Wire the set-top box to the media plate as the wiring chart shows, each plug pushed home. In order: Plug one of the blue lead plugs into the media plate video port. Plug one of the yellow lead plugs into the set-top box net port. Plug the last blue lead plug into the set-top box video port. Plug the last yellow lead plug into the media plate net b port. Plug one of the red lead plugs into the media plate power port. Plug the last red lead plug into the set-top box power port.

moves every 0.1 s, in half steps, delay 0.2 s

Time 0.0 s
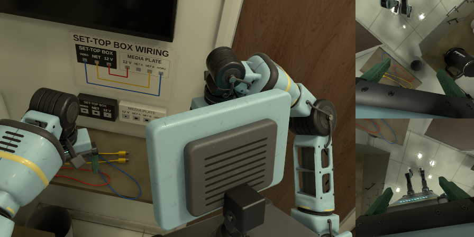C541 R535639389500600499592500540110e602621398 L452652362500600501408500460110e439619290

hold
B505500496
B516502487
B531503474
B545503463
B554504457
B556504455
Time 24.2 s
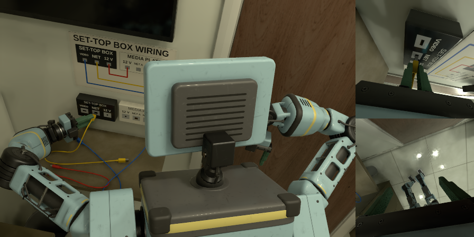C541 R580694422500600499597500476110e656652422 L437715487576501565500400500012e407676385

L501500513
L501500513
L501500514
L502500516
L503500518
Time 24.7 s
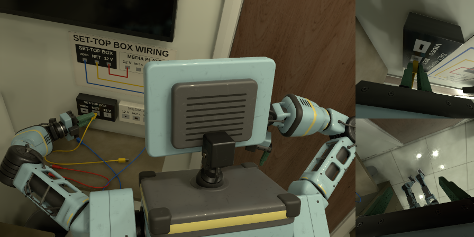C541 R580694422500600500597500476110e656652422 L437714489576500565500400500012e409677388

L504500520
hold
hold
hold
L500500506500498500500
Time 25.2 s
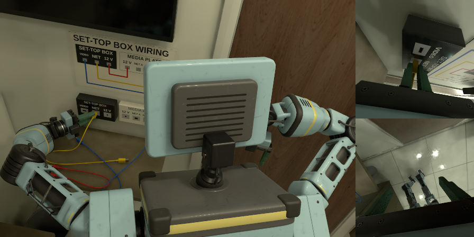C541 R579694422500600500597500476110e656652422 L437714491576500565500400500012e410678389

L500500500500500500515
L500500500500500500514
hold
L499500498
L496500495
L478500478
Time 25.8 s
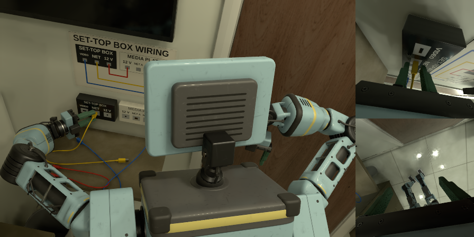C541 R580694423500600499597500476110e656652422 L438715491576500564500400500026e409677389

L460496458500500504500
L455478441504500522500
L466462432508498542500
L494468431504494554500e463444390
L522484437501490558497e469464383
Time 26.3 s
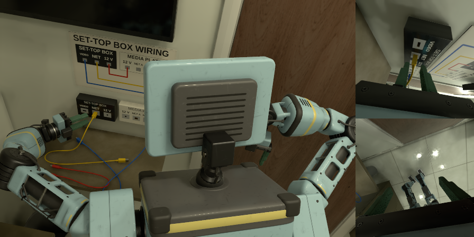C541 R579694423500600499597500476110e656652422 L429712481575507565511401498026e403670375

L535498454499486556507e483468408
L536512466495482553515e499456442
L538520476493476552500
L536530481488472552486
L532532487486468551500
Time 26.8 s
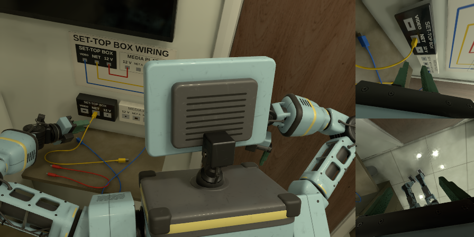C541 R579694422500600499597500476110e656651422 L437711466548545575563423506039e400657355

L525536492485464549500
L519536494487464542500e599402587
L516534496486468536500e586440582
L512532497487468533500e559478573
L507534501487466531500e527518569
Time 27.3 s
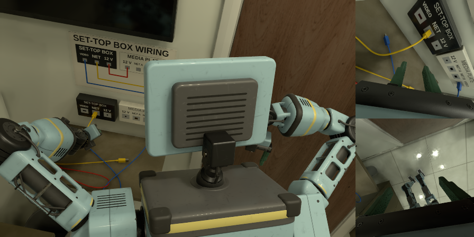C541 R580694423500600499597500476110e656651422 L443719464504564576581453535032e422629373

L500540504485462532500e507550571
L489542511485458534500e499574578
L477544518485456534500e496594581
L463544526485454532500e494612576
L457542528487460527500e493614559
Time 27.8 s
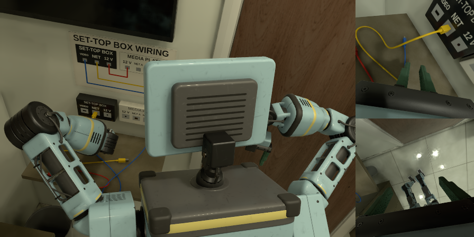C541 R580694422500600499597500476110e656651421 L443730465459568561573484566023e425644393

L461538526493478516500e491588532
L471528524498492505500e489554511
L484514513e492526501
Le495508498
hold
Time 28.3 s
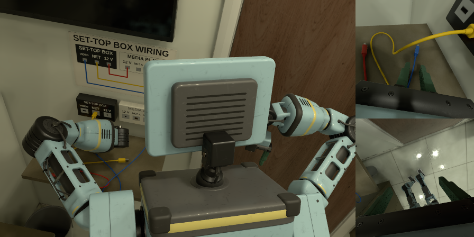C541 R579694422500600500597500476110e656651421 L434739472437565543556501583023e423663402

L503498501
hold
L500500500501500502504
L484506513e493518499
L464518527500498500500e485534495
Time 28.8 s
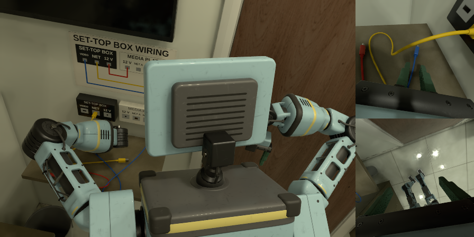C541 R580694422500600499597500476110e656651422 L434739472437564543557500582025e423664402

L449528533500496500500e489536500
L449530533502496499500
L461528526
L474526517
L487518510500500500503
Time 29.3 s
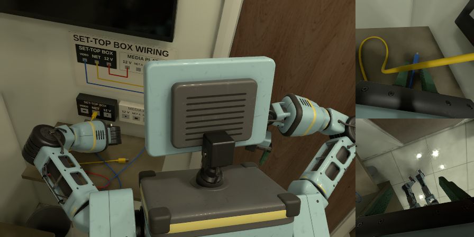C541 R579694423500600499597500476110e656651422 L423746481436564542554500584027e421672402

hold
L498504501500500500495
hold
hold
hold
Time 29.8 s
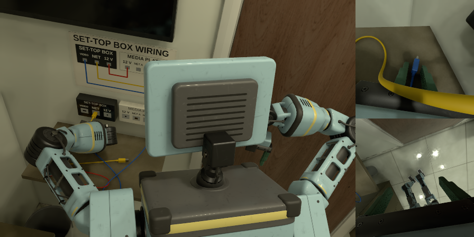C541 R580694422500600499597500476110e656651421 L421748482436564542555500584025e422673403

L497504499498500501476
hold
hold
hold
hold
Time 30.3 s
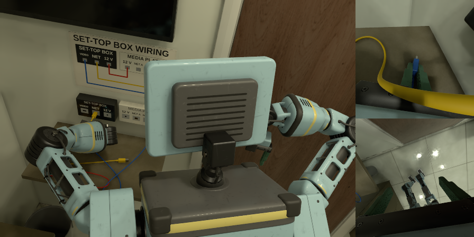C541 R580694422500600499597500476110e656651422 L421748482436564542555500584011e422673403

hold
L519490484
L546478469500500500500
L568466460506504498500
L577466454509512494500
L565464463517526489500e465486460
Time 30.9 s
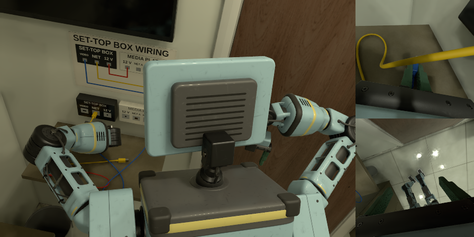C541 R580694422500600499597500476110e656651422 L432743475437563545557497582011e422669402

L548464474528540483500
L535464480532546477500
L530460484531548475500
L526458483530546473500
L522456485529546471500
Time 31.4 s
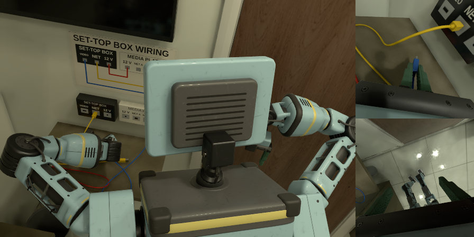C541 R579694422500600499597500476110e656651421 L443734468468558575578471556011e407668383

L515454488528546467500
L504454490527544466500
L495456493524540463500
L487458499519538460500
L479460502513538458500
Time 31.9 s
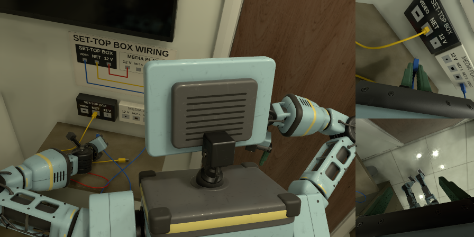C541 R579694422500600499597500476110e656651421 L446721465522536591575435508011e396676354

L473464502508536456500
L467464504502532452500e498518494
L462464508499530449500e501498519
L457468517494528447500
L453484523486526448500
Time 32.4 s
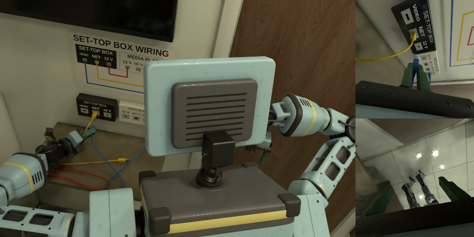C541 R580694422500600500597500476110e656651421 L438711467560514579538408487011e395681349

L451504533479524448500
L450516542477520453500e523502596
L456524552484512470500e531504600
L467522558e534506592
L487516555e530514570
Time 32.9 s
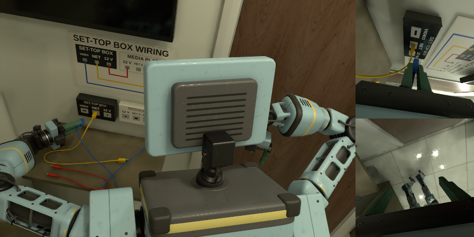C541 R579694423500600499597500476110e656651422 L425713478575500566500400500011e400681371

L501508545
L503504525
L501502508
hold
hold
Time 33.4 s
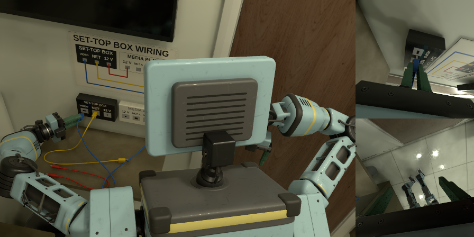C541 R580694422500600499597500476110e656651422 L424715486575500566500400500011e405684383

hold
L500498504
L501496508
L504498511
L503500512
L503500512
L503500512
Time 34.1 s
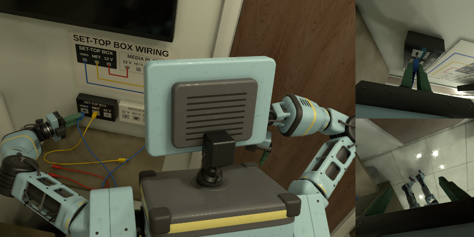C541 R580694422500600499597500476110e656651422 L425715488575500566500400500011e407684385

L502500510
L502500510
L501500513
L501500514
L500500517
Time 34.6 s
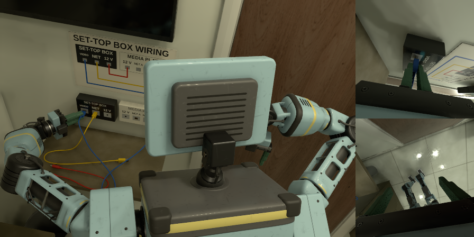C541 R580694422500600499597500476110e656651422 L426714490575500566500400500011e409685388

L501500519
L502500521
hold
hold
hold
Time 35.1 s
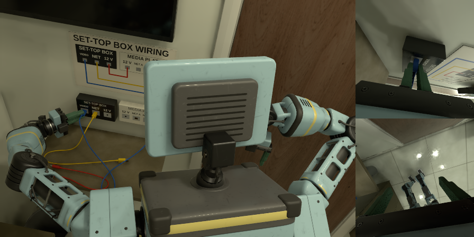C541 R579694422500600500597500476110e656651422 L426714492576500565500400500011e410686390

L500500506
L498500501500500500514
hold
L500500500
hold
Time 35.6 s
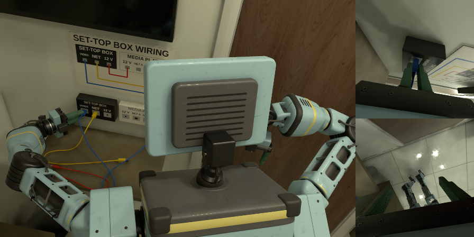C541 R580694423500600499597500476110e656651421 L426715492576500564500400499025e410686390

L496498495
L479498480
L461494462501500502500
L459474441509506512500
L472456429518514523500
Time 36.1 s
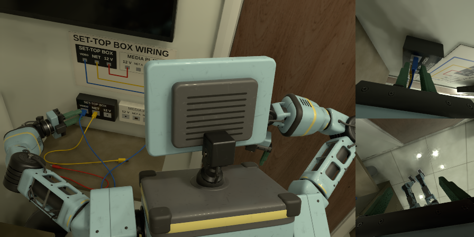C541 R580694423500600499597500476110e656651422 L421714488576500565501400499025e408685386

L510456434524520533500
L546470443529524540508
L562482456530526542500
L563492464530526544500
L563500469532526543500
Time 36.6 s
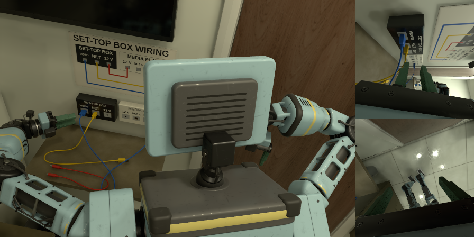C541 R580694422500600499597500476110e656651422 L426705471585512552529408474033e401675373

L562506471532526543500
L559514474530526544500
L558518477530524544500
L557522482530524542500
L558524483532526541500
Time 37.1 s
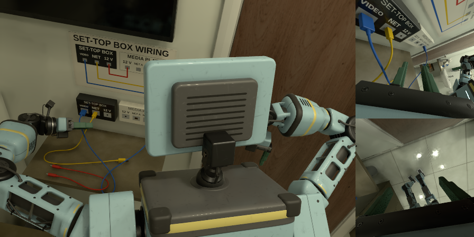C541 R580694422500600499597500476110e656651422 L442708464586534539552438441033e400669368

L558530483532526543500
L558538483530524544500
L554554483530524542500
L545568484529524540500
L529578486521518530500
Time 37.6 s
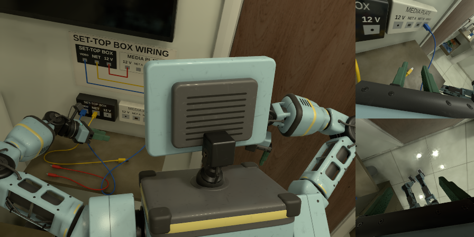C541 R580694422500600499597500476110e656651422 L458718459575556534551481416033e401664369

L513576490514510518500
L504566494507504508500
L502550495
L501528497
L500508500498500501500
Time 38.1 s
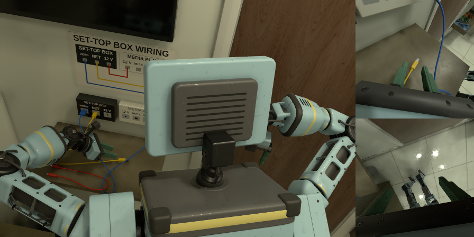C541 R579694422500600499597500476110e656651422 L462737457569564534545500411033e402668372

hold
hold
L517514506500502500503
L536528514500506500500
L536538514500506500500
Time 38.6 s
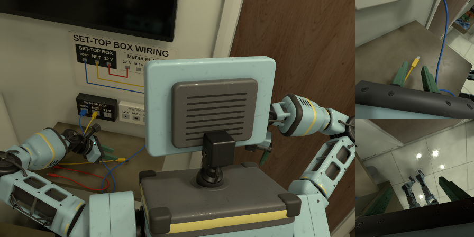C541 R579694422500600500597500476110e656651422 L464738457569564533544500410033e402669374

L524540512503504501500
L512536504502502499503
L503528501500500500496
L500516500
hold
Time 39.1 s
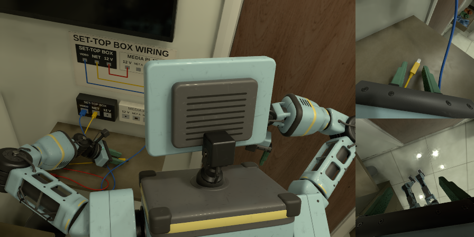C541 R579694422500600499597500476110e656651422 L469748460570564531541500409036e405674381

L500504500500500500506
hold
hold
hold
hold
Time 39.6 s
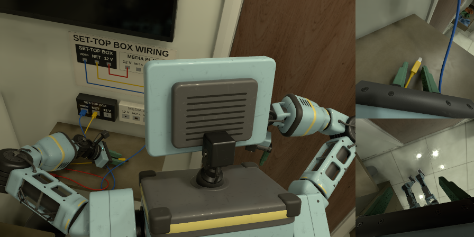C541 R580694422500600499597500476110e656651422 L469748460570564532541501409032e405674381

L501504497498500501468
hold
hold
hold
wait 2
L502474499495498493500
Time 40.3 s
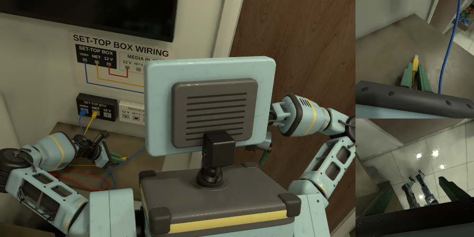C541 R580694422500600499597500476110e656651422 L469748460569564532541501409012e405674381

L504444499488494485500
L510430504481486475500
L517436506476480467500
L519446510473478464500
L519454510473478464500
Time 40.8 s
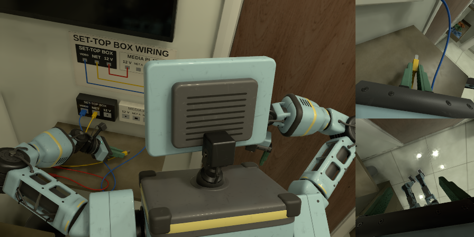C541 R580694422500600499597500476110e656651421 L471735460577556531548481414012e404671378

L521460509473478464500
L521462509472478462500
L521464509472476462500
L520466507473476464500
L522466506473478464500
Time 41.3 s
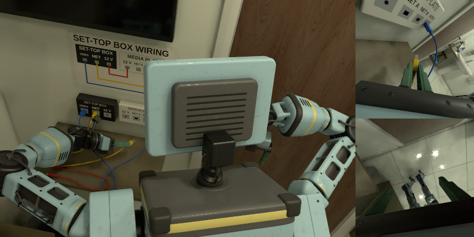C541 R580694422500600499597500476110e656651421 L477724463586536536551442436012e403674377

L521468504473478464500
L520470503473478464500
L520472501473478464500
L522474502473476464500
L521478504473476464500e497522493
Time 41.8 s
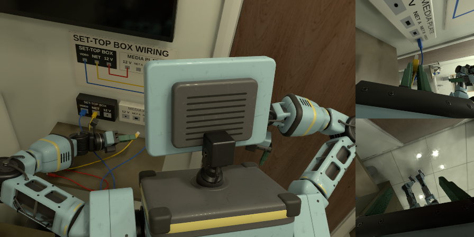C541 R580694422500600499597500476110e656651422 L483716464587517547536414465012e402678374

L520484512472478462500e501520504
L520492522474478463500e505524513
L521508537476480467500e510528526
L518518551478482472500e521530543
L513518553486488482500e521512543
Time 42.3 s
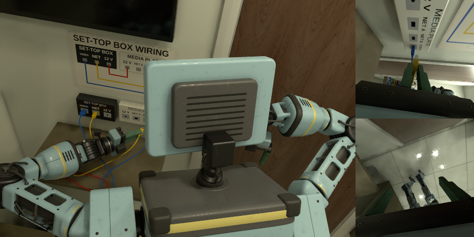C541 R580694422500600499597500476110e656651422 L489714470578502563505400496012e402684376

L506506543494494491500e519492538
L503500525
hold
hold
hold
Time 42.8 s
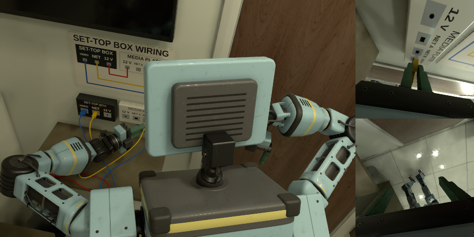C541 R580694422500600499597500476110e656652422 L491715478575500566499400500012e407685385

hold
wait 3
L500500504
L501500508501500502500e506488510
L502500510e507482512
L502500510e506488510
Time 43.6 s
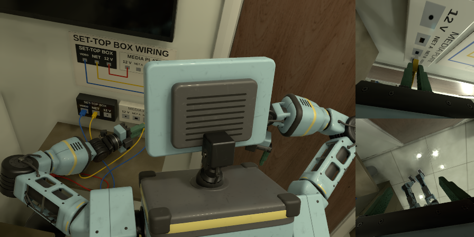C541 R579694422500600499597500476110e656651422 L491715479575500566500400500012e407684385

L502502510e506492510
L503500512e510490515
L503502512e510490515
L501498513e510490513
L501500513
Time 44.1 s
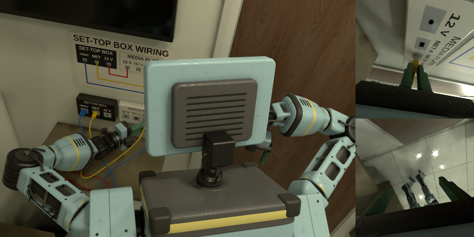C541 R579694422500600500597500476110e656651421 L491715481576500566500400500012e409681389

L501500514
L501500514
L500500517
L502500521
hold
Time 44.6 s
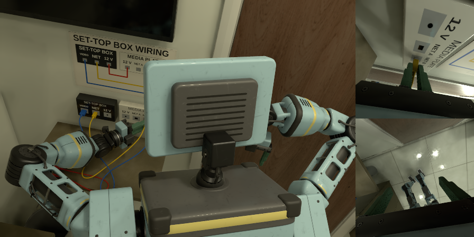C541 R579694422500600500597500476110e656651421 L492715483576500565500400500012e411680391

L501500513
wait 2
L500500506500498500500
L498500501500500500515
L499500498500500500514
hold
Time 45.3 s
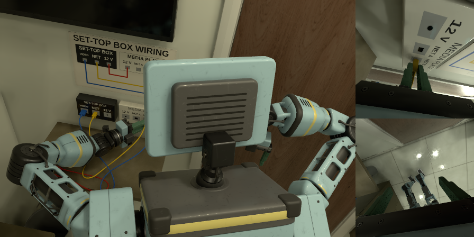C541 R580694422500600500597500476110e656651421 L492715484576500565500400500012e411679391

hold
L497500497
L479500480
L460496460499500503500
L450480445500496515500
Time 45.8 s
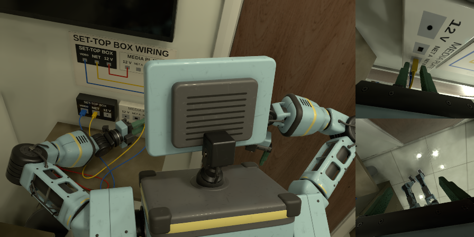C541 R580694423500600499597500476110e656651421 L490715482576500565500400500026e410679389

L451466438499490530500
L450470445498484544500
L445486455495482552503
L445498464492480550500
L442504469491478549497
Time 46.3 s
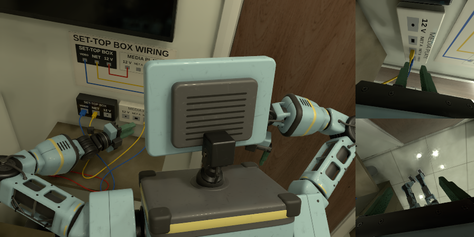C541 R580694422500600499597500476110e656651421 L475709467565524573531405504027e399672366

L437512471488474550500
L438508473488470550500
L437510476484466547500
L436514474484464545500
L438518473480462542500
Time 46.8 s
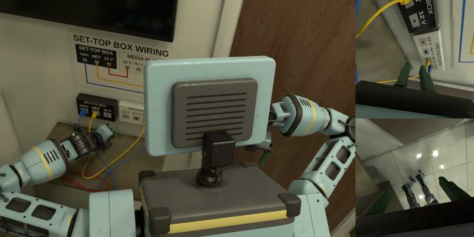C541 R580694422500600499597500476110e656651421 L461711460531551580563426522024e396674355

L437518471480460540500
L437516471478458537500
L437518471479456534500
L438520469478452530500
L439520466477450529500
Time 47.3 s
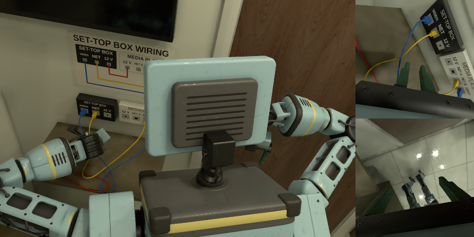C541 R580694422500600499597500476110e656651422 L441716451475568569569462562024e398669362

L440522464478448526500
L440526462479448523500e521492552
L443536460480446519500e521504552
L450546460481446516500e523502553
L459558462484452513500e527490552
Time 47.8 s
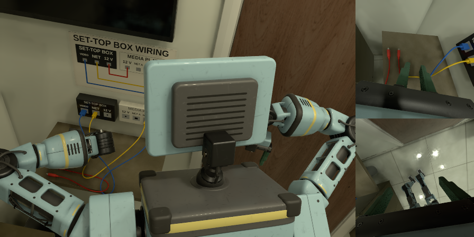C541 R580694422500600499597500476110e656651422 L426721443437568538541487590024e403665375

L468564468487462510500e527490547
L478558477493478505500e516502528
L484548483
L492526490
hold
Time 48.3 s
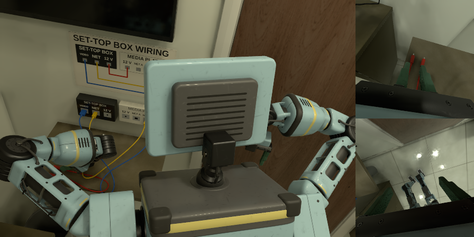C541 R580694423500600499597500476110e656652422 L417736434424564507509500600024e408666384

L502502499
hold
L496502501
L474510504498504501500
L453522506498508501500
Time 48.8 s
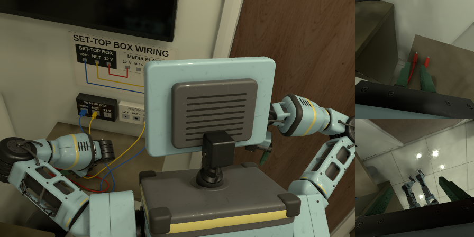C541 R580694423500600499597500476110e656652422 L416738434424564507509500600024e408666384

L447530506500508500500
L455536505500506500500
L475536501500504500500
L492532501
L500518500
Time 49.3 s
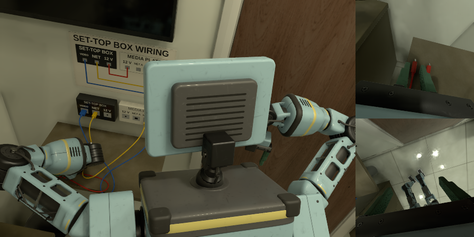C541 R579694422500600499597500476110e656652422 L405745435424564511515501599024e405669379

hold
hold
L502504499500500500476
hold
L501504497497500499500
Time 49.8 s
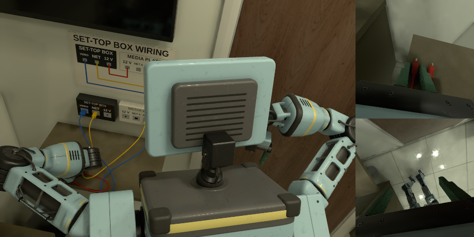C541 R580694422500600499597500476110e656652422 L405748435424564512515500599024e405670380

hold
hold
L499504498
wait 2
L502474499499506498500e493492481
L510444503499514498500e486480465
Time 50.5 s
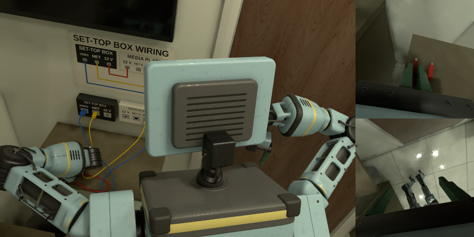C541 R580694422500600499597500476110e656652422 L405748435424564512515500599011e405670380

L529422519500530500500e487472462
L549416532500546500500e493468466
L559422539500556500500
L561434540502560499500
L563446539502560499500
